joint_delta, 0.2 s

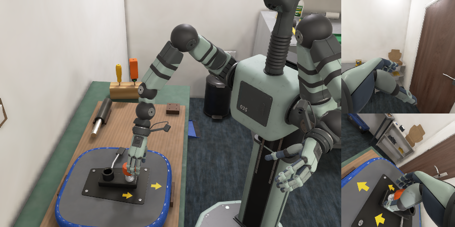R joints 135 -5 -11 110 -34 7 -33, 522 -141 162, 3 0 -100, 79 61 2, 56, tips 14 6 105, 18 74 105, 3 75 105, -10 76 102. L joints 170 -18 -66 144 -69 19 30, 433 313 468, 75 -47 -47, -61 -76 -23, 81, tips 13 10 103, 18 -89 104, 3 -89 105, -11 -90 102. Torso joints 763. Base. Camera 944 594 992, -49 -65 -58, -80 59 2

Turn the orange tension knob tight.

R479526482453490466492501t499498500i500501500m500499500r500499500 L499498501499501501503500
